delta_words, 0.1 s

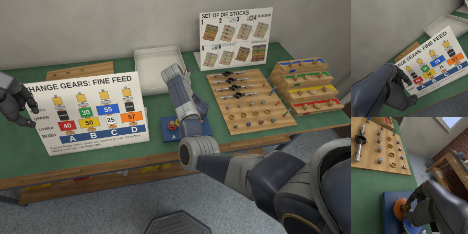R 99 624 446, 0 100 0, 89 0 -46, 7, tips 13 32 124, 15 61 125, 7 45 63, -10 43 56, -22 41 51. L -345 335 241, 0 100 0, 25 0 -97, 14, tips 15 -27 124, 15 -67 126, 7 -44 74, -10 -40 66, -21 -39 59. Base. Head -14 54. Camera 683, 0 81 58, 100 0 0

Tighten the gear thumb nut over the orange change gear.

R left 1 ccw 10 open 3t500497500i500502500m500500500r499500500l501499501 L right 0 tipaway 0 close 1t500500500i500501500m500501500r500500500l500500499 B500500500
